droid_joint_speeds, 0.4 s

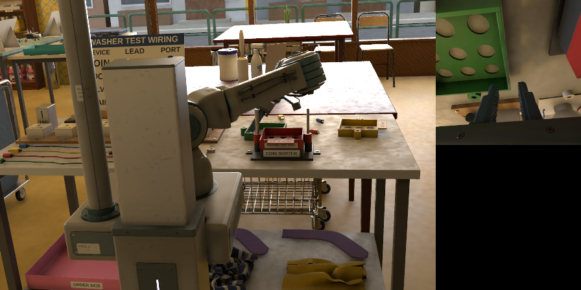R joints 54 80 74 72 -42 69 -79, 663 -113 50, 5 54 -84, -99 10 0, 26. Torso joints 550. Camera -1064 -282 560, 94 16 -31, 15 -99 -6

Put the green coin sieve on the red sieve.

[-0.02, 0.08, -0.06, 0.00, -0.03, -0.08, -0.04, 0.76, 0.000]
